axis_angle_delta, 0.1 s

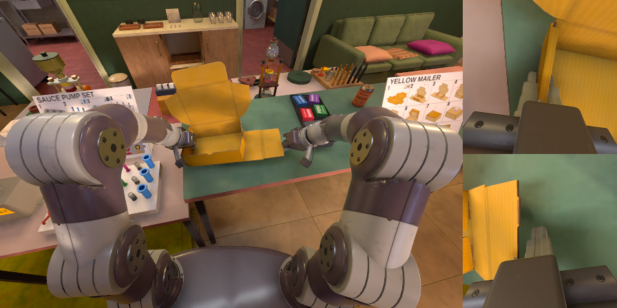R 493 -198 26, 38 47 -79, 17 -88 -44, 0. L 515 151 21, 52 -19 -83, -3 -98 20, 12. Base. Head 0 49. Camera 36 -17 528, 65 1 -76, 0 -100 -1

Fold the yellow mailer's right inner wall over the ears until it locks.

right position: 0.2 1.2 1.7; rotation: 0.89 0.05 0.45 0.7
left position: 0.0 -0.1 -0.1; rotation: 1.00 0.01 0.01 5.6; gripper: 0.3
base: 0.0 0.0 0.0
